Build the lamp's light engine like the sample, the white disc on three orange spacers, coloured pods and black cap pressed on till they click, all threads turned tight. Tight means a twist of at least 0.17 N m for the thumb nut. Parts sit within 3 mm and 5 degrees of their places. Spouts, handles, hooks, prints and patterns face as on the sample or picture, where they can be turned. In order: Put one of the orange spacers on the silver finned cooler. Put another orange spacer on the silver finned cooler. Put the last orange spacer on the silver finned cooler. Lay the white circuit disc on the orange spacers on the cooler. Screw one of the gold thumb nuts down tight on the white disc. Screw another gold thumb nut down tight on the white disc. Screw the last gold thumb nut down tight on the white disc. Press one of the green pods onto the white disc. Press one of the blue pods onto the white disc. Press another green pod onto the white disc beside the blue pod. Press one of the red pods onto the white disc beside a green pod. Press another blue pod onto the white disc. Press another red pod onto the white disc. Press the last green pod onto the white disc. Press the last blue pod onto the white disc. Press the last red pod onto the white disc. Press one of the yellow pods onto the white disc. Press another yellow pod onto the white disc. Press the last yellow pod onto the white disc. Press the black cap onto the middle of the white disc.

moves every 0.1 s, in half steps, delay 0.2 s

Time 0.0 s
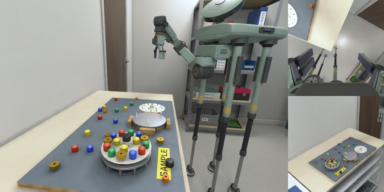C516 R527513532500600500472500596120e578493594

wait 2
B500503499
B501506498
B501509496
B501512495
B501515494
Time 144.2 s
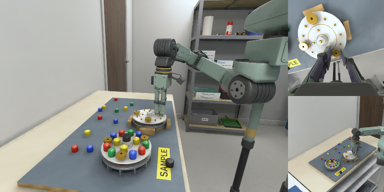C516 R521558402500600500521500598031e576512472

R500498500500398500500
R498500501500416500500
R498502501500450500500
R500500500500482500500
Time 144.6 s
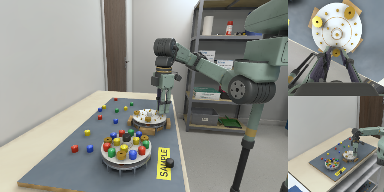C516 R521558402500600500446500584031e574517473

hold
hold
R500500500500500500469
hold
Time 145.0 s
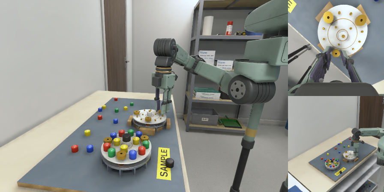C516 R521558402500600500434500575031e574518473

hold
hold
hold
hold
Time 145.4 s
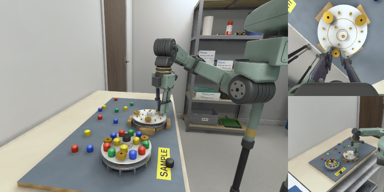C516 R521558403500600500434500575022e574518473

hold
hold
R502500499500534500500e507478497
R502500499500570500500
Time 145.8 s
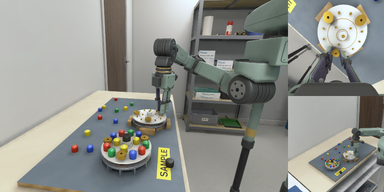C516 R521558403500600500434500575021e574518473

R502500499500594500500
R502500499500608500500
R502500499500614500500e524442489
R502500499500616500500
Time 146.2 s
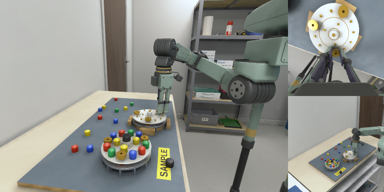C516 R521558403500600500492500600021e577510472

R502500499500616500500e517456488
R502500499499616498500e508476494
R502500499499618498500e502496499
R502500499500618500500e504492498
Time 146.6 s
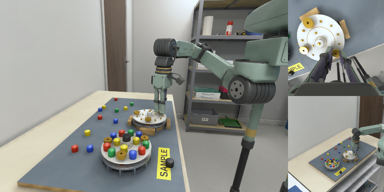C516 R521558403500600500569500572021e581500470

R502500499500614500500e500500500
R502500499500614500500e496508502
R501500497500614500500e500500500
R501500497500614500500e498502501
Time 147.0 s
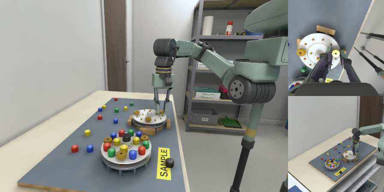C516 R521558403500600500600500493021e581500470

R501500497500616500500e502496499
R501500497500616500500e500500500
R502500499500618500500e496508502
R500500500500614500500e500498500
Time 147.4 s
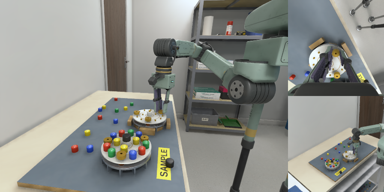C516 R521558403500600500560500420021e581500470

R499500498500614500500e501500502
R499500498500618500500e503498501
R499500498500616500500e502496499
R500500500500616500500e496508502
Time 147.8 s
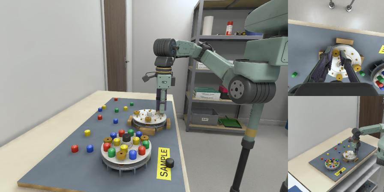C516 R521558402500600500479500402021e581500470

R500500500500616500500e500502500
R500500500500618500500e500500500
R502500499500618500500e502496499
R501500497500616500500e499494498
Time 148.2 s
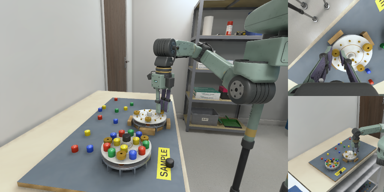C516 R521558403500600500413500451022e581500470

R501500497500604500500
R499500498500588500500e510468489
R500500500500552500500
R502500499497518499500
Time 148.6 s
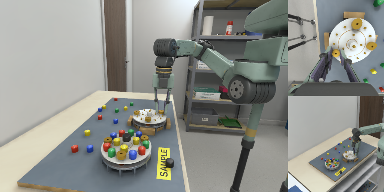C516 R521558402500600501403499524022e582496469

hold
hold
R501500497500500500510
R501500497500500500506
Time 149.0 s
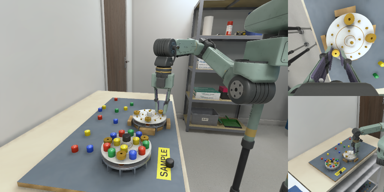C516 R521558403500600500405500532021e583496469

hold
hold
hold
hold
R497484499
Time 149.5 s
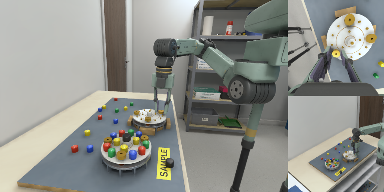C516 R521558402500600500405500532028e583495469

R493468494500498500500
R477456477500494500500
R458458460500488500500e431496478
R440474443502484499500e398514473
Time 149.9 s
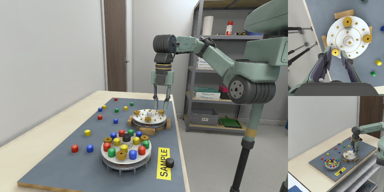C516 R519552400499600500405500530028e581493467

R431494432500480500500e392514463
R426510428500478500500e396508452
R426520428500478500500
R428532431501480502500
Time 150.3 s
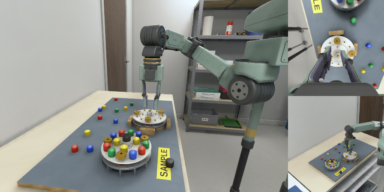C516 R505549387500600500401500516028e559495459

R432538436499482503500
R443542446499484503500
R458542460499488503500
R477536477
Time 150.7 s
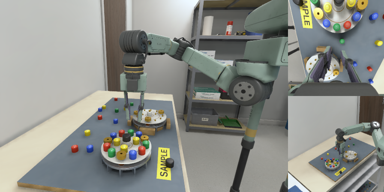C516 R491557373500600500400500503028e542498447

R490528493498498501500
R497518499
R498512501
R500506500
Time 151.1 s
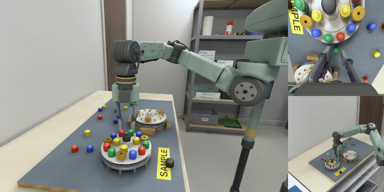C516 R488563370500600500400500500028e538501445

hold
hold
hold
R501512502
R501522502
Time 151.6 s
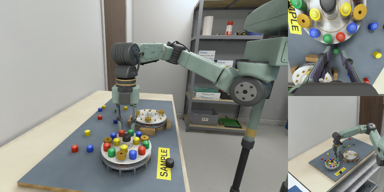C516 R488564370500600500400500500028e538501445

R500524500
R500518500
hold
hold
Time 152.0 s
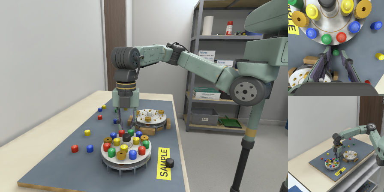C516 R488568370500600500400500500028e537503446

R500500500
hold
R500500500500500500472
hold
hold
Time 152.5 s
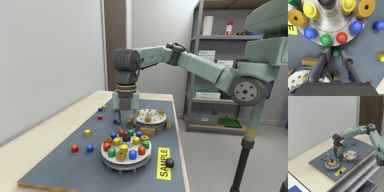C516 R488569370500600500400500500027e537503446

hold
hold
hold
hold
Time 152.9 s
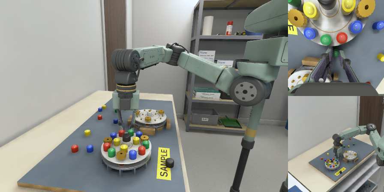C516 R488569370500600500400500500017e537503446

hold
R503482503e503498501
R510460507e511488506
R529440522500502500500e532472519
